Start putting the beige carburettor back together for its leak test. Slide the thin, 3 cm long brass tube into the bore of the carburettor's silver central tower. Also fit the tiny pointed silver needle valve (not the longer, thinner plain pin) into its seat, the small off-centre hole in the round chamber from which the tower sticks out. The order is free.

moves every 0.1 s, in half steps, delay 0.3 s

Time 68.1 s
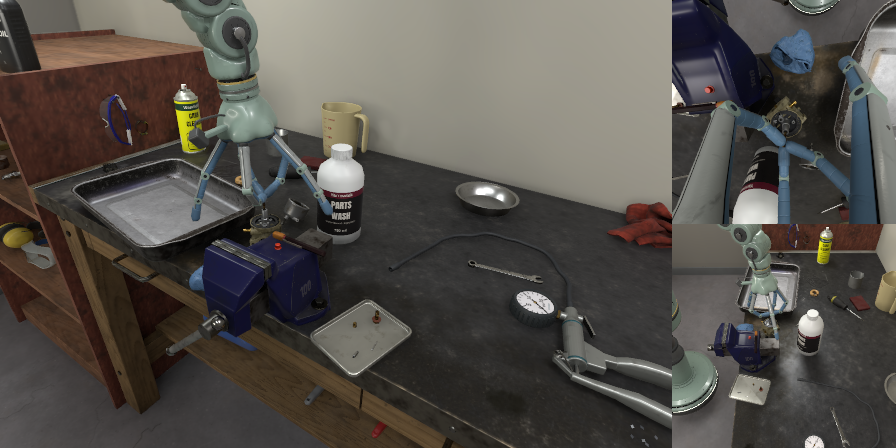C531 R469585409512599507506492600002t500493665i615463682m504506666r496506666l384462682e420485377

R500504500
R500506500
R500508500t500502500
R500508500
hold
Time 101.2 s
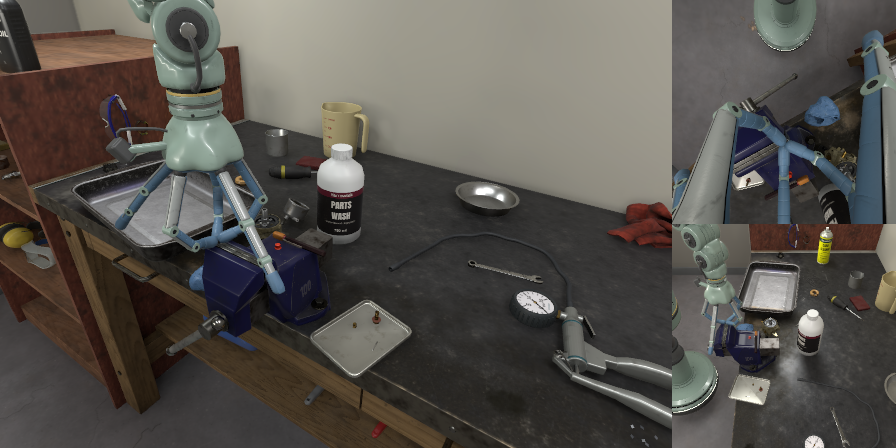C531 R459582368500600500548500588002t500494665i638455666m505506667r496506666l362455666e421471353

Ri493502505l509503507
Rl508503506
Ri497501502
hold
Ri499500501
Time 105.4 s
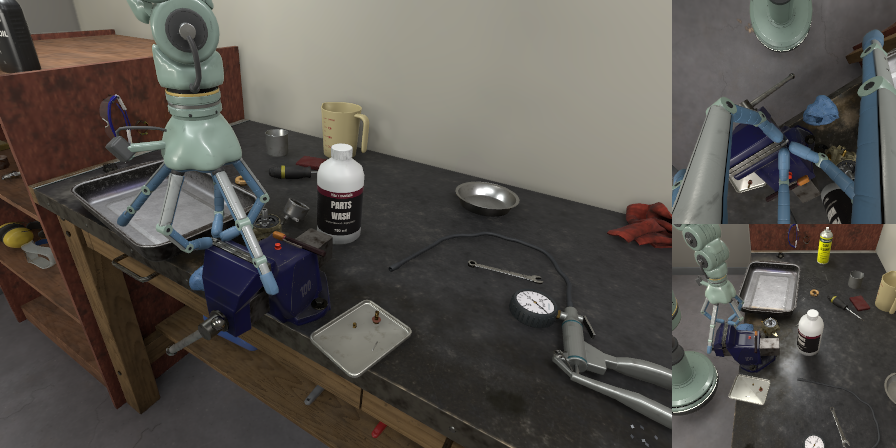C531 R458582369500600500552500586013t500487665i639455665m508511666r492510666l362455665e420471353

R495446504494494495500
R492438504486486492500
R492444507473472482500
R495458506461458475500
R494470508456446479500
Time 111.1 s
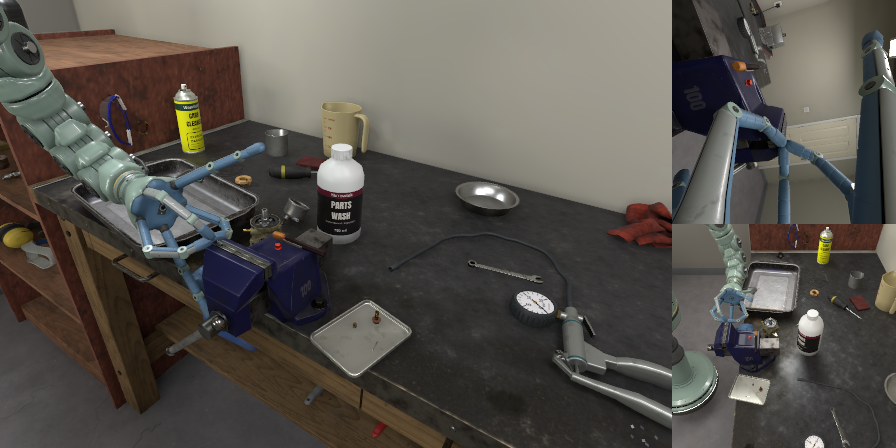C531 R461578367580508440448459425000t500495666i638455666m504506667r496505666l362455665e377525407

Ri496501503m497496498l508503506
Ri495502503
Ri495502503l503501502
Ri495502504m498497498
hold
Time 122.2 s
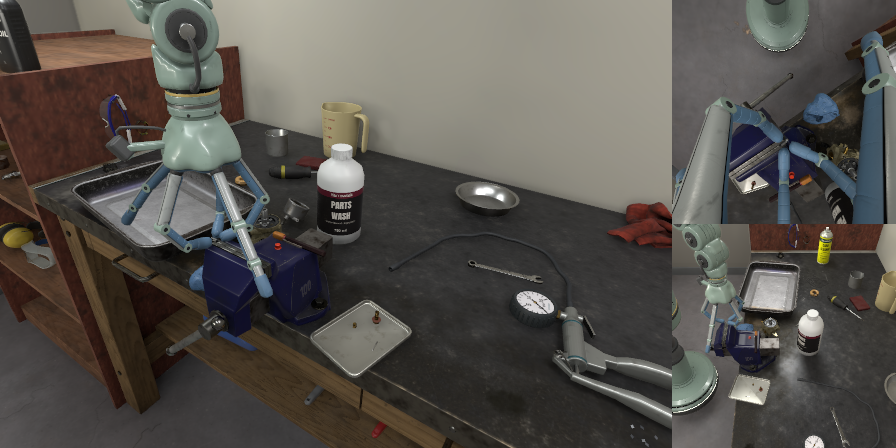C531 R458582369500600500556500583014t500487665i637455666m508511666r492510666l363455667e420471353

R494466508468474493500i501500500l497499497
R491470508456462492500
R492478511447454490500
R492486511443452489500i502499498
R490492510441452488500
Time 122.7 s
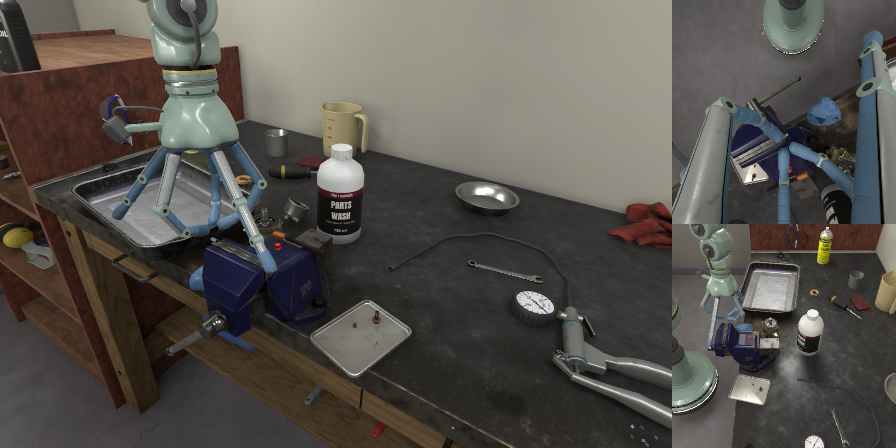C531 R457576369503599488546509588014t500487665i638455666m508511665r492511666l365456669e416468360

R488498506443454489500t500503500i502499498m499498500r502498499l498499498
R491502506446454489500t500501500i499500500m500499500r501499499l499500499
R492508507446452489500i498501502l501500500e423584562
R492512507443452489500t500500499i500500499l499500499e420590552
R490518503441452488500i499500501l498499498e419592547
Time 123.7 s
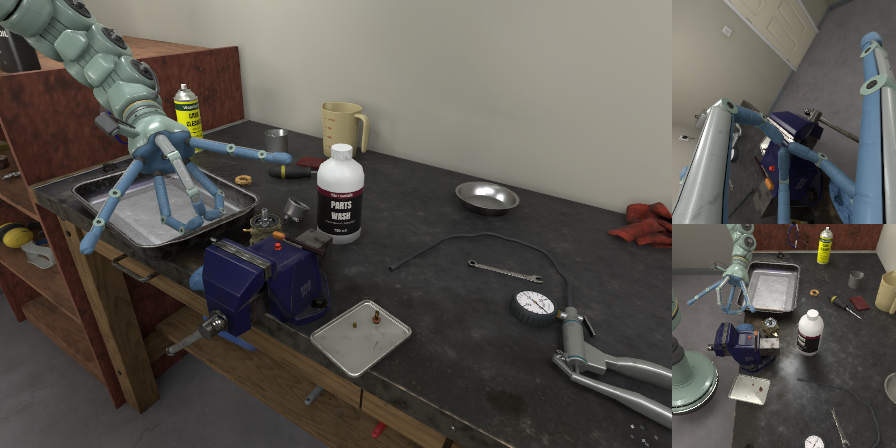C531 R457573369564541435487589544011t500489664i636456668m507510665r493509665l365456668e376504402

R501520498480482497500t500501500i504499496m499499500r501499500l497499497e486544505
R500510497491492498500i503499497r500499500l499500499e495520504
Ri501500499e500506503
Ri502499498l496499496
hold
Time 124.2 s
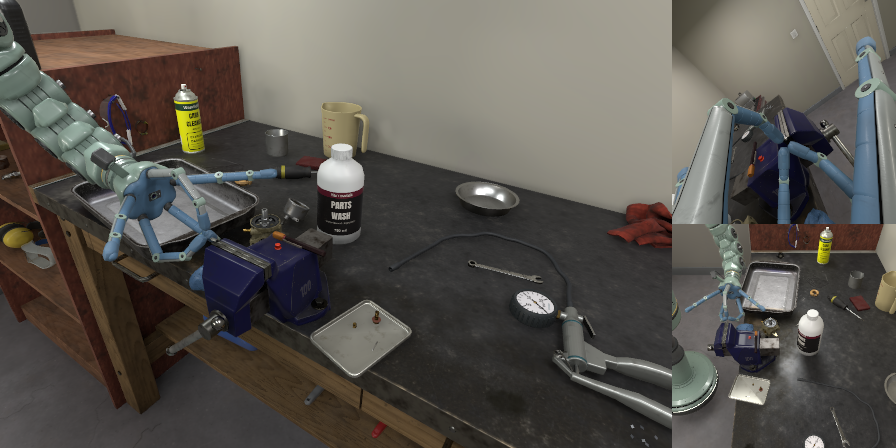C531 R458578369582518446486598510009t500490665i635456668m506509665r494509665l364456668e369519405

hold
R504500498
R506500495
R509500494
R509502494
R508502493
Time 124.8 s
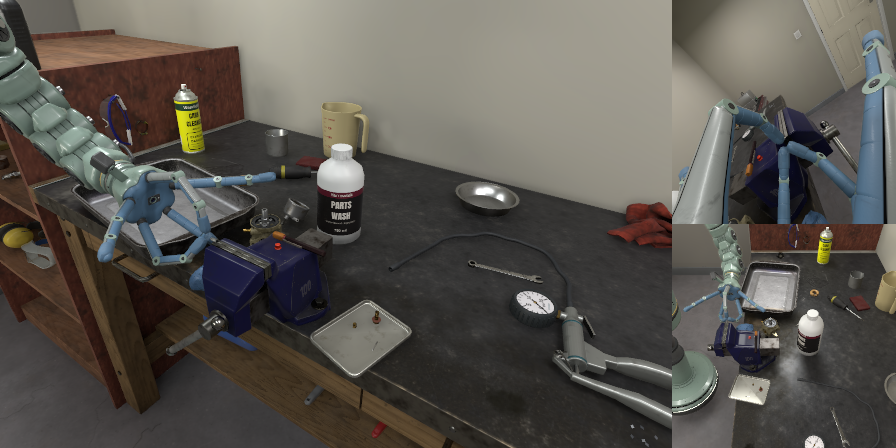C531 R458578369582518446485598510008t500490665i638455665m506508665r494509665l365456669e369519405

R506500495
hold
R503500500
hold
hold
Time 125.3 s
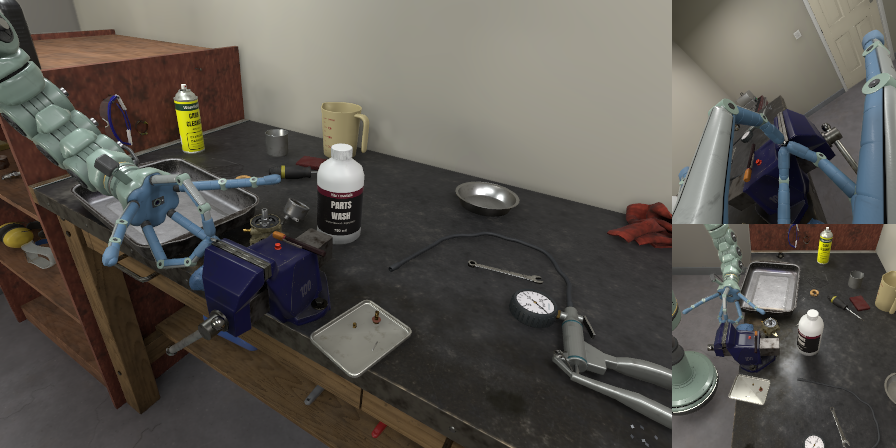C531 R460578367582518445486598510008t500490665i638455665m506508665r494509665l365456668e371519404

hold
R500500500
R501502498
hold
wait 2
Rt500505500m497496500r503497500l497499497
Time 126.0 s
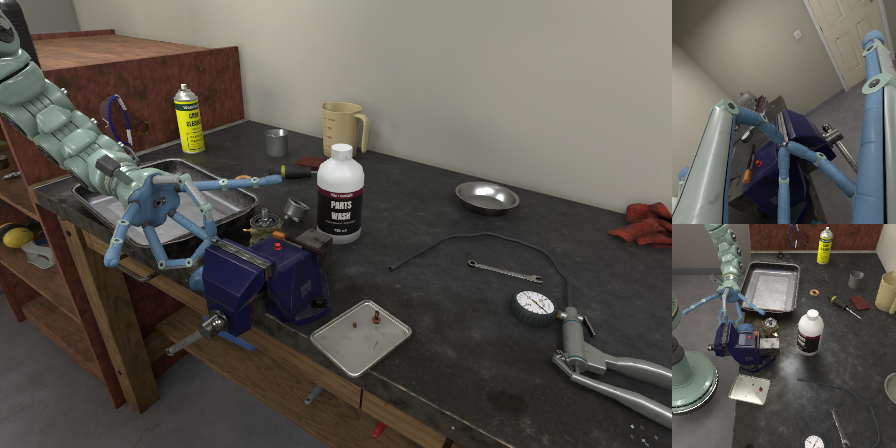C531 R461579367582518445485598510008t500490665i638455665m506508665r494509665l365456668e372519404

hold
Rt500504500m497496500r503496500
Rt500499500m500500499r503496500
R501500498m500500499
Rr501499500
Rt500501499i498501502m499499499r500500499l498499498
Ri497501503l499500499
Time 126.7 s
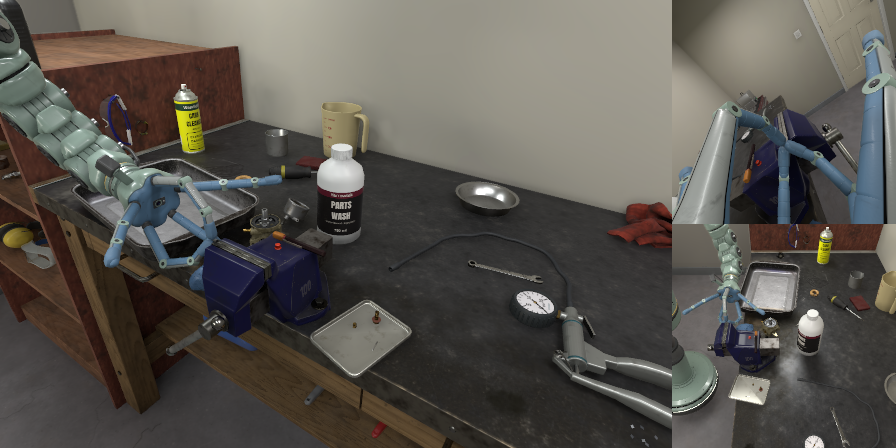C531 R461579367582518446485598510002t500493666i638455665m504506666r495507666l365456669e371519404

Ri496501503
Ri497501503m499499500
Rl498499498
hold
hold
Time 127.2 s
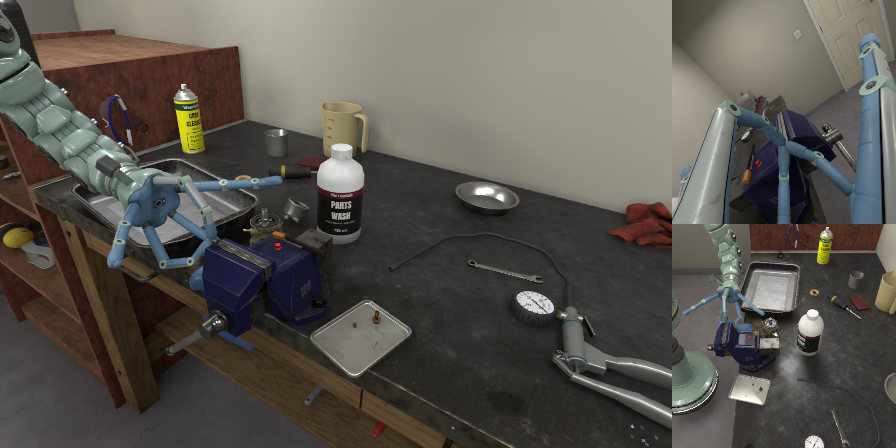C531 R461578367582518445485598510002t500493665i634456669m504506665r496506665l367457671e371519404

R500498500
R500496500
R500496500
R500496500
hold
hold
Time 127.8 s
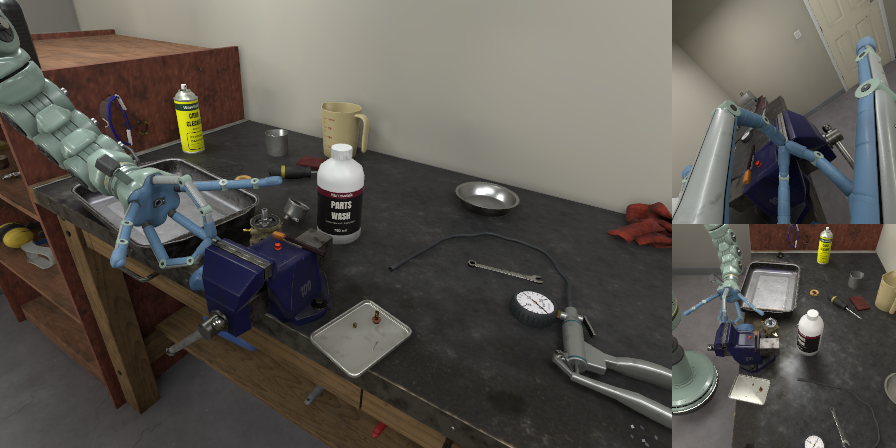C531 R461578366582518445485598510002t500493665i634457670m504506665r496506665l367457671e371519404

hold
R500496500
R500494500
R500490503501502498500
R502488504506504499500
R503484510514506498500
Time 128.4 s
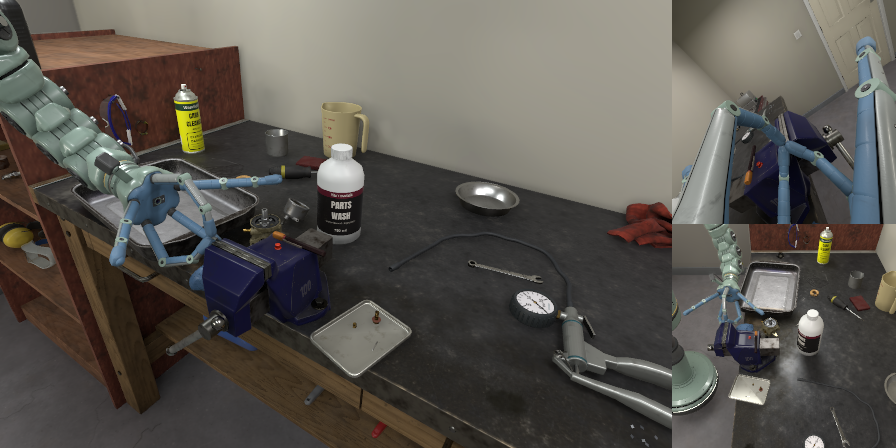C531 R461577366582518445485598510002t500493665i634457670m504506665r496506665l367457671e371518404

R505484514524510495500
R505486519534516495500
R507488523542522494500
R508486526546524492500
R510488530549526492500
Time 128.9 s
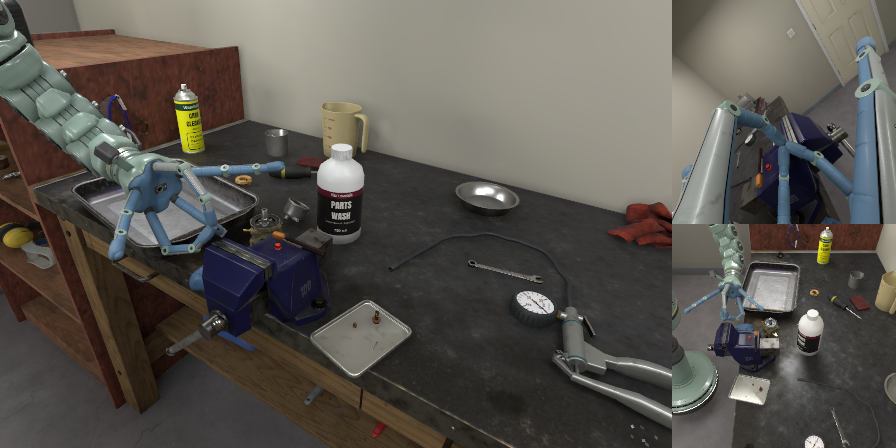C531 R461574368580522444488597520002t500493665i634457670m504506665r496506665l367457671e372513404

R510488530550528493500
R511490528550528493500
R511492528549528495500
R511494528548530496500
R511494528546532495500
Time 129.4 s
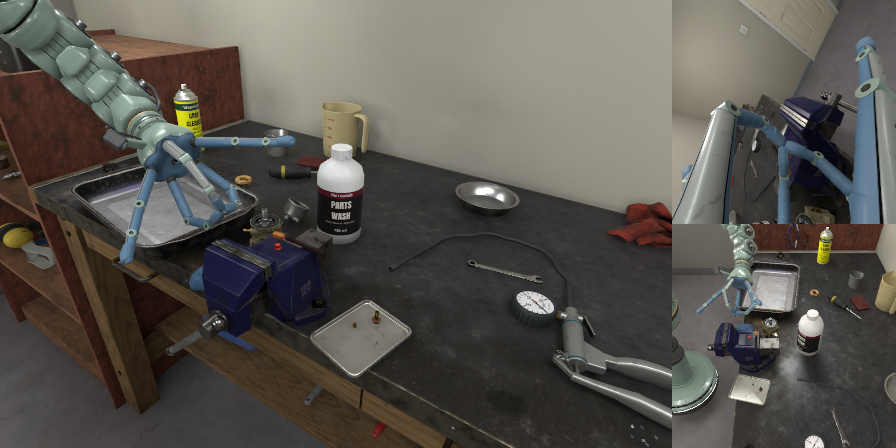C531 R463572375568542440503580559002t500493665i634457670m504506665r496506665l367457671e381500404

R511496528545532497500
R511498526546532499500
R512498527546534499500
R511500528546534499500
R511504528544536501500
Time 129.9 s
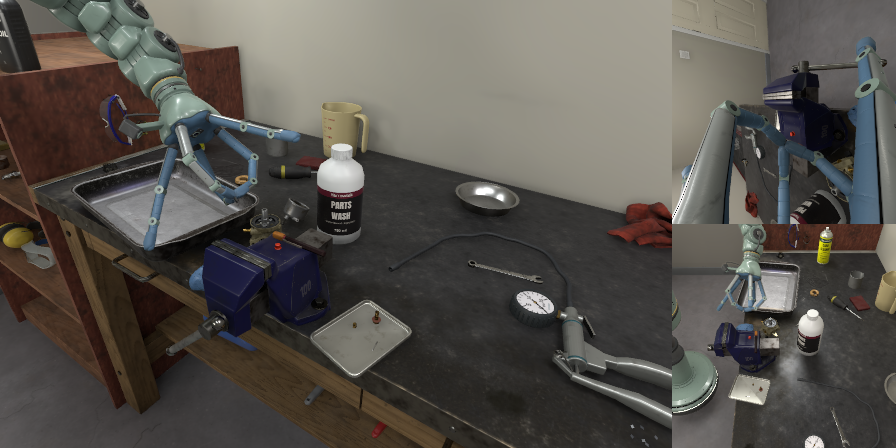C531 R464572383554564446527548583002t500493665i634457670m504506665r496506665l367457671e391489400

R512504527545536504500
R512504527544538505500
R511506526541538506500
R511508526538536506500
R510506523532530507500
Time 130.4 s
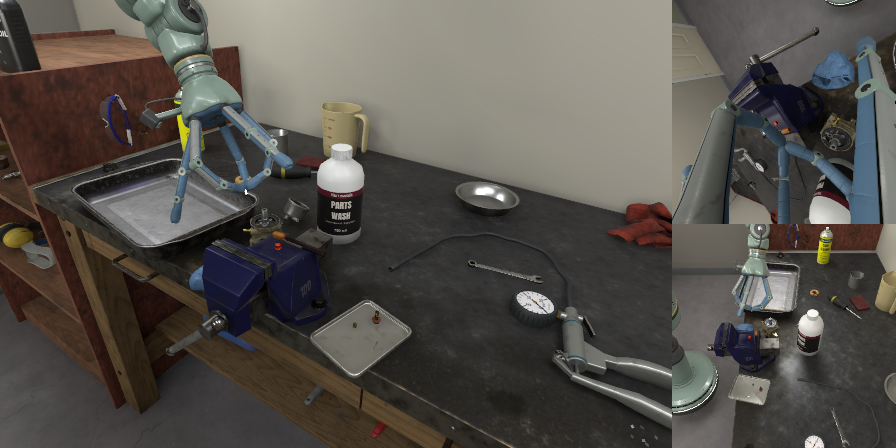C531 R467573392538584461555513583002t500493665i634457670m504506665r496506665l367457671e403481393

R507506518525524507500
R504504511519516505500
R502502507512510501500
R502500501
R499502502502502501500
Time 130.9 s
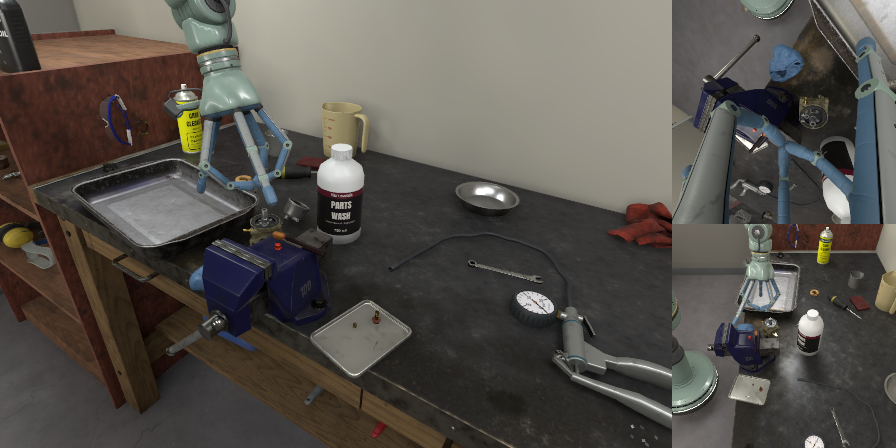C531 R468576399522596481578494562002t500493665i633457670m504506665r496506665l367457671e413480384

hold
hold
hold
R502500501503506500500
R500502503504516501500
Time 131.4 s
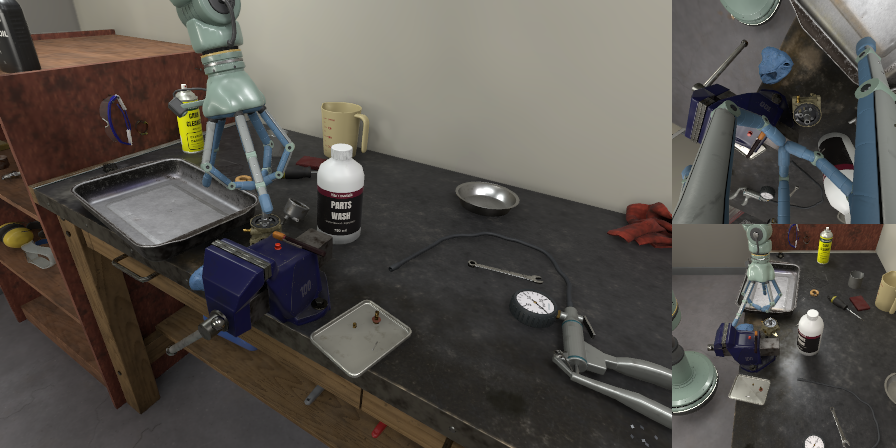C531 R468576400521597484581492559002t500493665i633457670m504506665r496506665l367457671e414479384

R501502506509528502500
R503502510513540502500
R506502512519550502500
R506506512522558504500
R503510510522558504500
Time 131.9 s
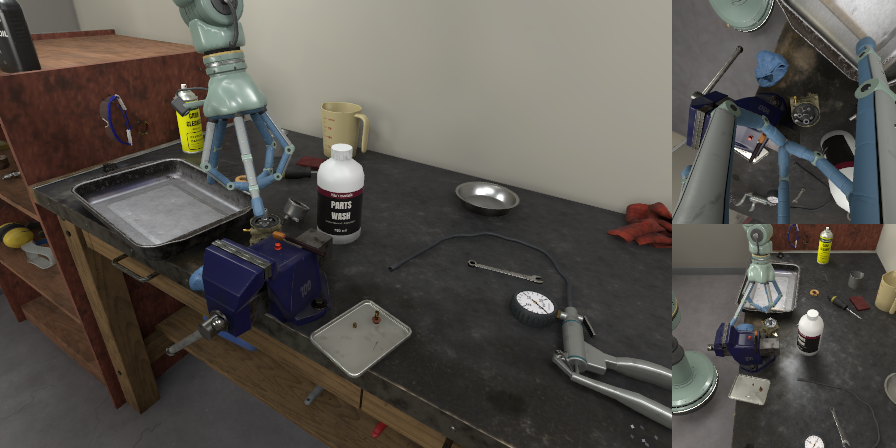C531 R468577401519597485587491549002t500493665i633457670m504506665r496506665l367457671e415480384

R504514508520552503500
R504524508516540502500
R504534505513530502500
R505542504512518501500
R504542501507510500500
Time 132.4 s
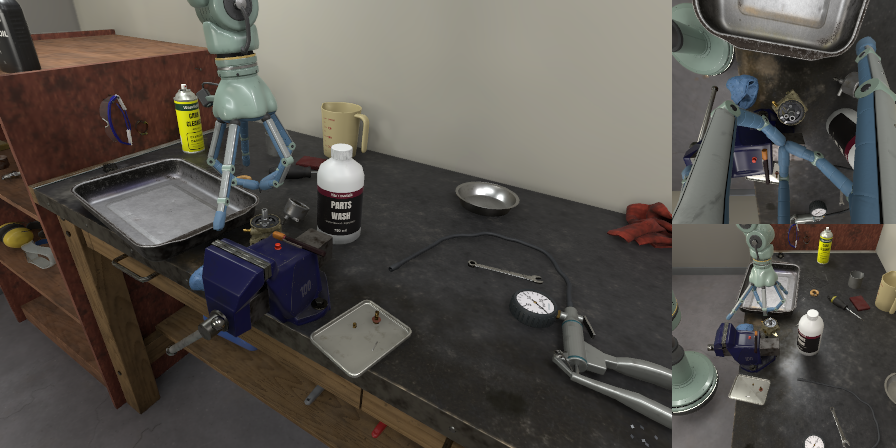C531 R469578404511599496599489501002t500493665i633457670m504506665r496506665l367457671e420483380

R500536500
R500528500503500500500
R500516500
R501508498
R500504500
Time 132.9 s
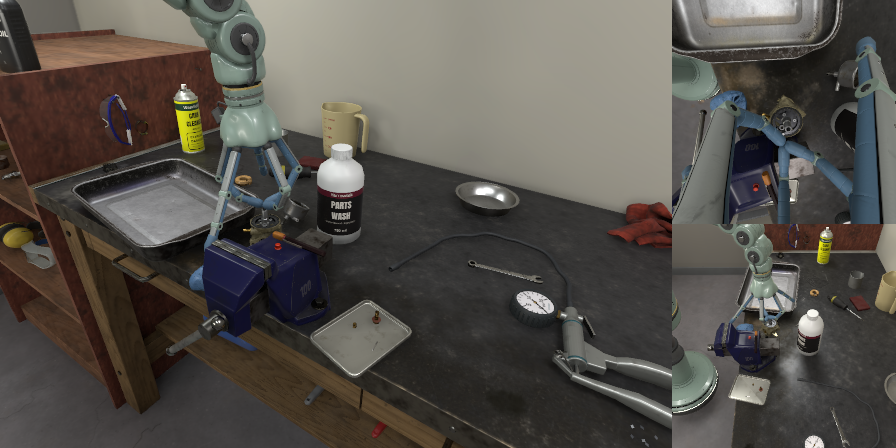C531 R470589406509600502598491484002t500493665i633457670m504506665r496506665l367457671e423489379

hold
hold
hold
hold
R501502498
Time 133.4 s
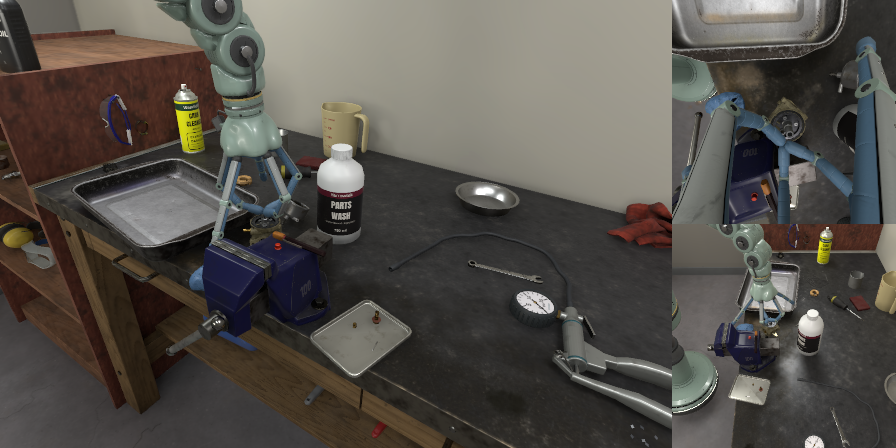C531 R470591406510599503598491484002t500493665i633457670m504506665r496506665l367457671e423489378

R501506498
R500508500
R500508500
R500510500
R502510501
R500508503
R500506503
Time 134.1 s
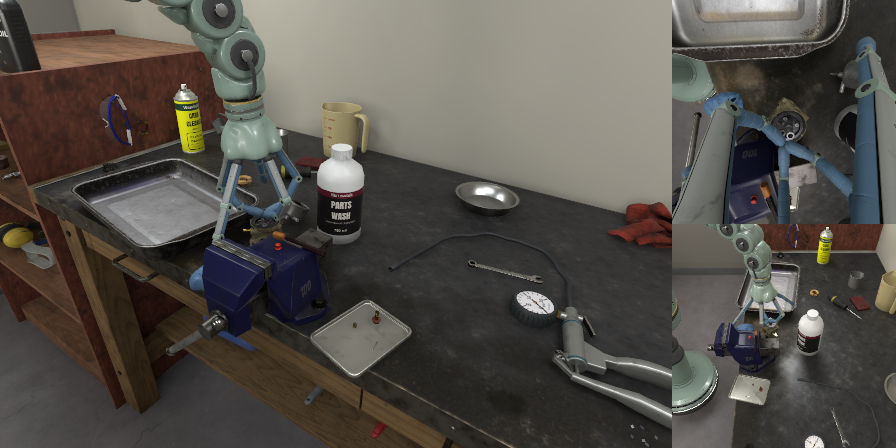C531 R470593405509599503598491484002t500493665i633457670m504506665r496506665l367457671e423490378

R500506500
R500504500
R500504500
hold
hold
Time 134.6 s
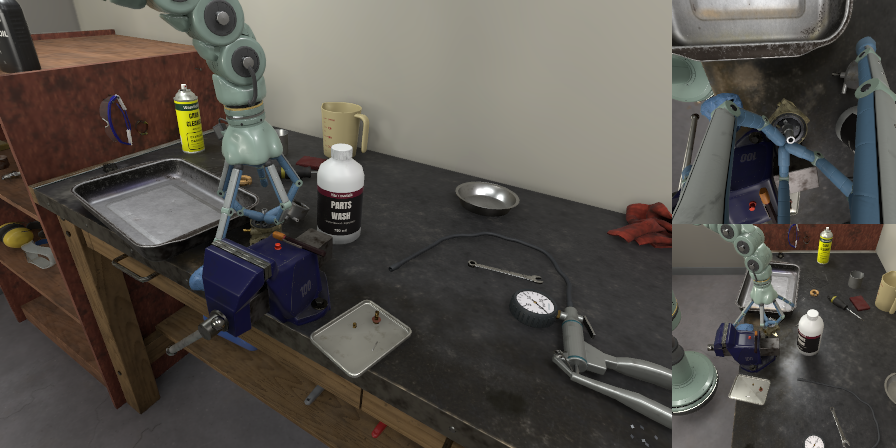C531 R470595406509600503598491484002t500493665i633457670m504506665r496506665l367457671e423492379

hold
R499502502
hold
hold
R500502500
hold
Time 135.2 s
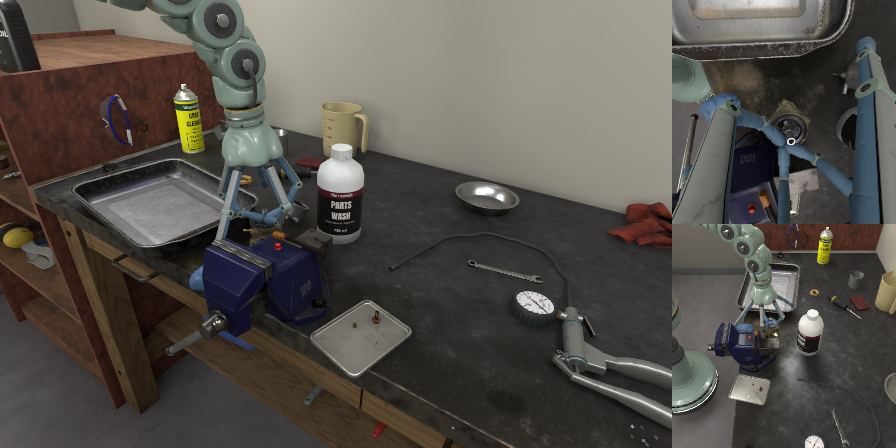C531 R470595406510599503598491484002t500493665i633457670m504506665r496506665l367457671e423492379

hold
R500502500
hold
hold
R500504500
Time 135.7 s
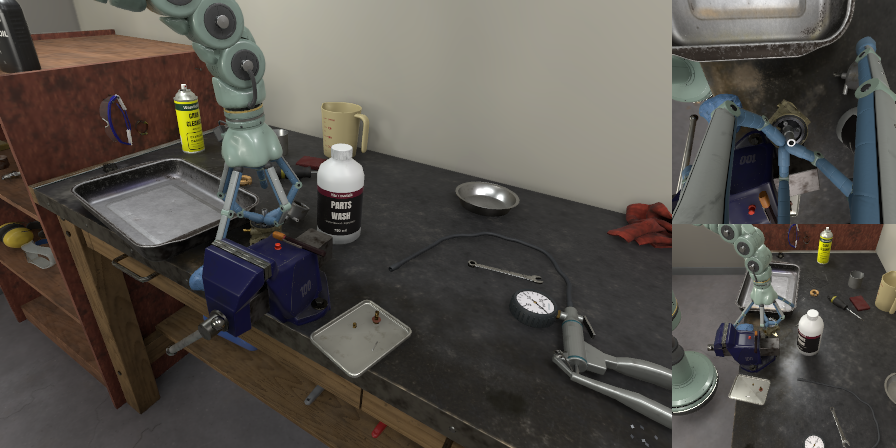C531 R470596406510599503598491484002t500493665i633457670m504506665r496506665l367457671e423492379

hold
hold
hold
hold
hold
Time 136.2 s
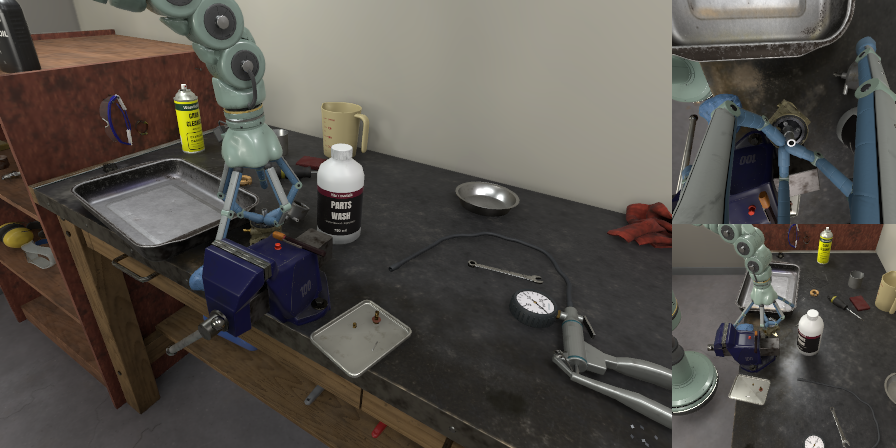C531 R470596406510599503598491484001t500493665i633457670m504505665r496506665l367457671e423492379

R500502500l498499498
Rl499500499
Rt500499500m500501500r500501500l499500500
Rt500498500m501501500r499501500l499500499
Rr499502500
R500500500
Rl500500501
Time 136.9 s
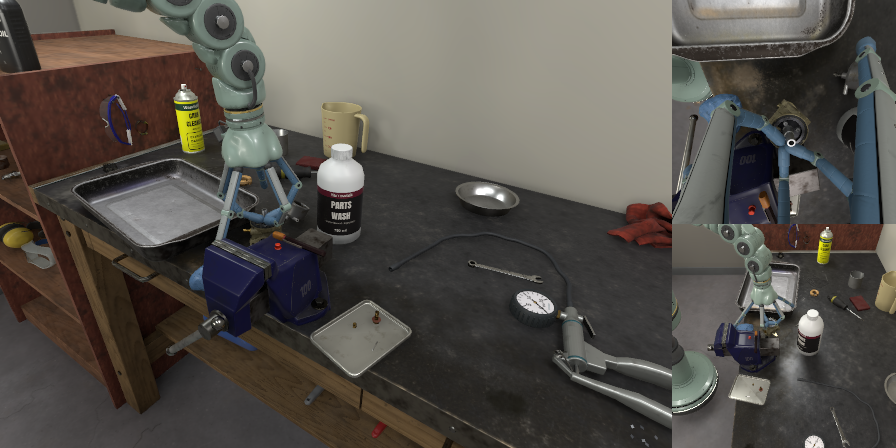C531 R470596406510599503598491484002t500492665i633457670m504506664r496506664l368457671e423492379

Rl501500501
hold
Ri502499498m501501501l497499498
Ri503499497r500500501l496499496
Ri504499497l496499496
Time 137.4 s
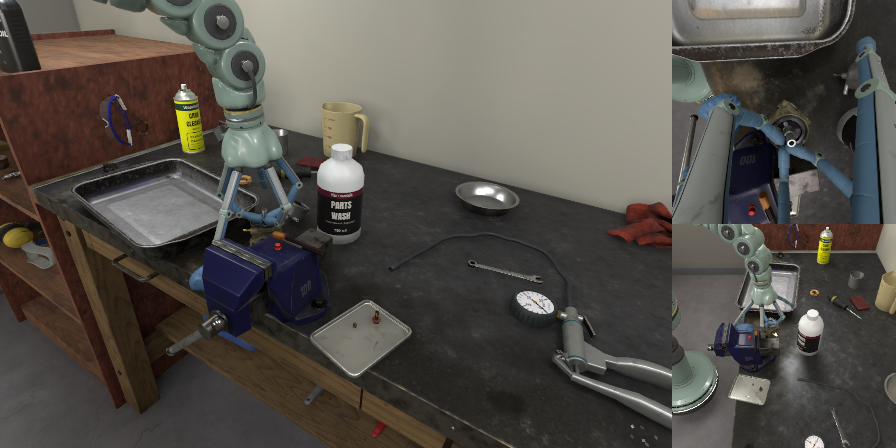C531 R469596406510599503598491484005t500491665i633457670m505507664r495507665l368457671e423492379

Rl495498495
Rt500499500l495498495
Rl495498495
Rr499501501l495498495
hold
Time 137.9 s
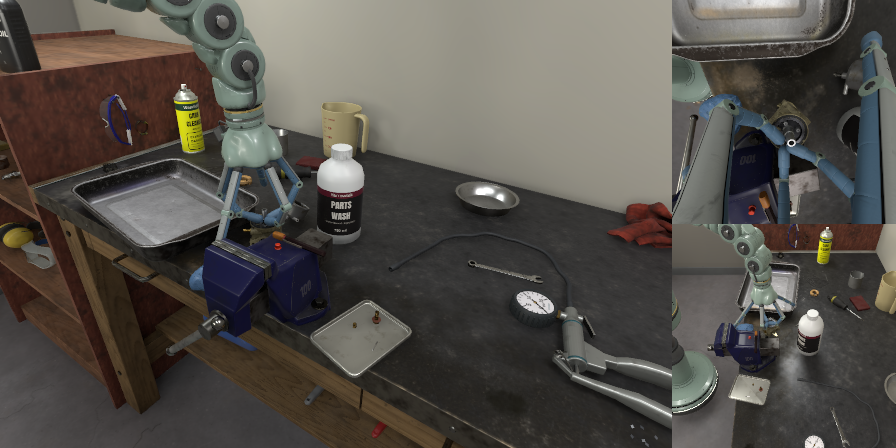C531 R470596406510599503598491484006t500491665i638455666m506508665r495507665l367457670e423492379

hold
hold
hold
R500500500
R500496500
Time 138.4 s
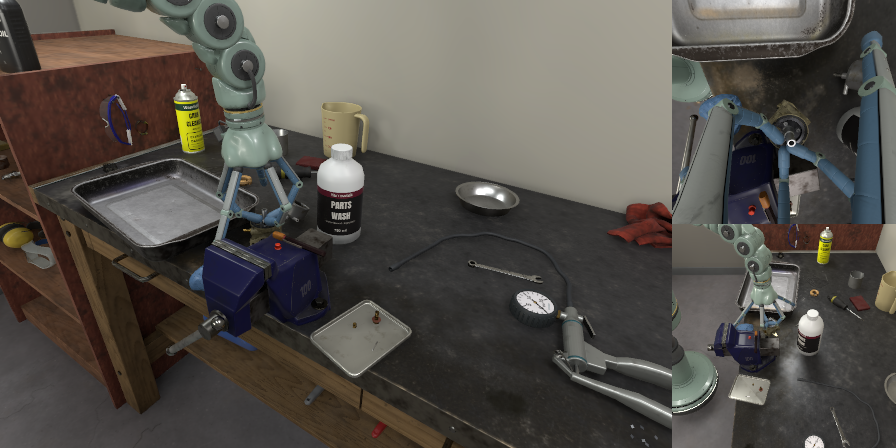C531 R470596406510599503598491484007t500490665i638455666m506508665r495508665l365456669e423492379

R501492498
R501488498i500500499l495498495
R501482498i501500499
R500478500
R498476499
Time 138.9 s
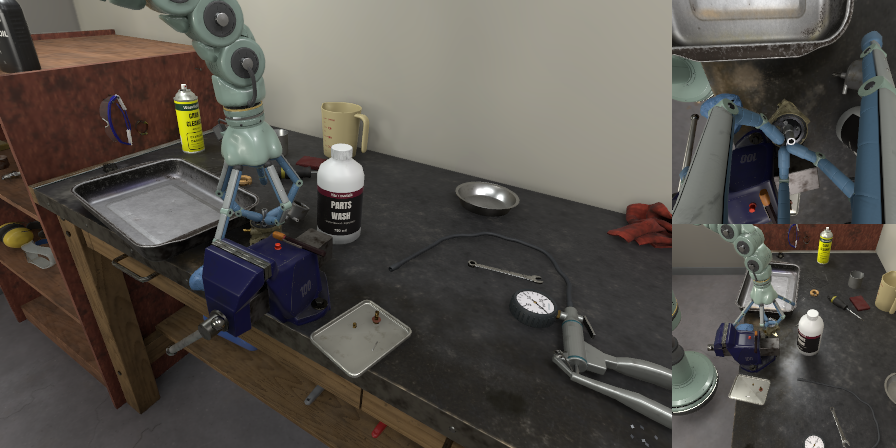C531 R470595406510599503598491484007t500490665i637455666m506508665r494508666l365456669e423492379

R498476499
R500478500
R500480500
R500484500
R500488500
